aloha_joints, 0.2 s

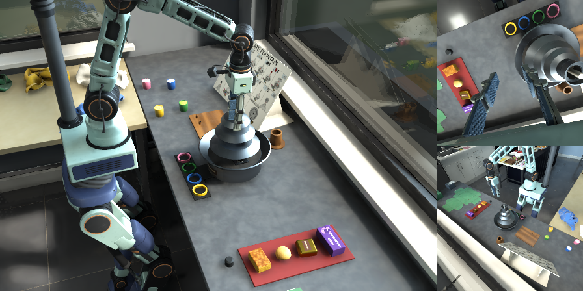R joints 15 13 -10 103 2 68 -19, 417 -175 1091, -6 1 -100, 11 99 1, 52. Torso joints 372. Base. Camera -76 -1336 1971, 28 74 -62, 94 -35 0
[0.260, 0.220, -0.180, 1.802, 0.027, 1.181, -0.334, 0.37, 0.372, 0.000, 0.000, 0.000]

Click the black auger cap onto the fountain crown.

[0.354, 0.255, -0.221, 1.845, 0.033, 1.098, -0.481, 0.37, 0.372, 0.000, 0.000, 0.000]
